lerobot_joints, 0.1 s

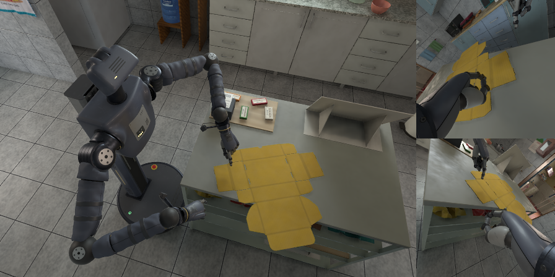R joints 27 64 -37 120 75 -55 -13, 455 -219 906, 4 6 -100, 60 79 7, 0, tips 33 78 95, 29 110 121, 6 40 64, -10 38 59, -22 37 54. L joints 81 54 -101 117 54 -39 34, 500 121 903, 7 -5 -100, -71 69 -9, 0, tips 33 -78 95, 29 -110 122, 6 -40 64, -10 -38 59, -22 -37 55. Torso joints 699. Base. Camera 611 -530 2002, -18 54 -83, 94 33 1
{"right_j1.pos": 27.2, "right_j2.pos": 64.4, "right_j3.pos": -36.5, "right_j4.pos": 119.9, "right_j5.pos": 75.2, "right_j6.pos": -55.1, "right_j7.pos": -12.5, "right_grip.pos": 0, "right_thumb_x.pos": 33.0, "right_thumb_y.pos": 77.9, "right_thumb_z.pos": 94.5, "right_index_x.pos": 28.7, "right_index_y.pos": 109.5, "right_index_z.pos": 121.3, "right_middle_x.pos": 5.7, "right_middle_y.pos": 40.1, "right_middle_z.pos": 63.9, "right_ring_x.pos": -9.7, "right_ring_y.pos": 37.6, "right_ring_z.pos": 58.8, "right_little_x.pos": -22.1, "right_little_y.pos": 37.0, "right_little_z.pos": 54.3, "left_j1.pos": 81.3, "left_j2.pos": 53.8, "left_j3.pos": -100.8, "left_j4.pos": 117.0, "left_j5.pos": 54.0, "left_j6.pos": -38.9, "left_j7.pos": 33.9, "left_grip.pos": 0, "left_thumb_x.pos": 33.1, "left_thumb_y.pos": -78.2, "left_thumb_z.pos": 94.8, "left_index_x.pos": 28.6, "left_index_y.pos": -109.7, "left_index_z.pos": 121.7, "left_middle_x.pos": 5.7, "left_middle_y.pos": -40.2, "left_middle_z.pos": 64.2, "left_ring_x.pos": -9.7, "left_ring_y.pos": -37.8, "left_ring_z.pos": 58.9, "left_little_x.pos": -21.9, "left_little_y.pos": -37.2, "left_little_z.pos": 54.7, "t1.pos": 699.4, "forward.pos": 0.0, "left.pos": 0.0, "turn_left.pos": 0.0}

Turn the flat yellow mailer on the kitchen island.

{"right_j1.pos": 30.7, "right_j2.pos": 59.6, "right_j3.pos": -38.0, "right_j4.pos": 117.6, "right_j5.pos": 72.5, "right_j6.pos": -58.2, "right_j7.pos": -10.7, "right_grip.pos": 0, "right_thumb_x.pos": 33.4, "right_thumb_y.pos": 78.6, "right_thumb_z.pos": 94.8, "right_index_x.pos": 28.6, "right_index_y.pos": 109.2, "right_index_z.pos": 122.0, "right_middle_x.pos": 5.7, "right_middle_y.pos": 40.1, "right_middle_z.pos": 63.8, "right_ring_x.pos": -9.7, "right_ring_y.pos": 37.7, "right_ring_z.pos": 58.7, "right_little_x.pos": -21.7, "right_little_y.pos": 37.3, "right_little_z.pos": 54.4, "left_j1.pos": 80.9, "left_j2.pos": 53.8, "left_j3.pos": -99.3, "left_j4.pos": 110.1, "left_j5.pos": 54.9, "left_j6.pos": -37.9, "left_j7.pos": 33.9, "left_grip.pos": 0, "left_thumb_x.pos": 33.1, "left_thumb_y.pos": -78.1, "left_thumb_z.pos": 94.7, "left_index_x.pos": 28.5, "left_index_y.pos": -109.1, "left_index_z.pos": 121.9, "left_middle_x.pos": 5.7, "left_middle_y.pos": -40.2, "left_middle_z.pos": 64.2, "left_ring_x.pos": -9.9, "left_ring_y.pos": -37.8, "left_ring_z.pos": 58.5, "left_little_x.pos": -21.8, "left_little_y.pos": -37.2, "left_little_z.pos": 54.7, "t1.pos": 699.5, "forward.pos": 0.0, "left.pos": 0.0, "turn_left.pos": 0.0}
